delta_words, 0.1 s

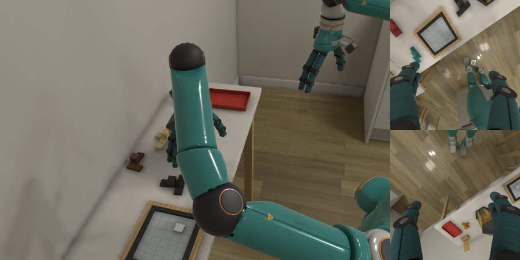R 306 575 860, 0 100 0, -82 0 -57, 126, tips 0 -75 146, 12 74 147, -12 74 147. L -50 596 635, 0 100 0, 82 0 57, 126, tips 0 75 145, 12 -74 147, -12 -74 147. Base. Camera 984, -6 65 76, 100 10 0

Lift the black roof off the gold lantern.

R away 3 tipaway 0 L away 3 tipaway 0 B525484534
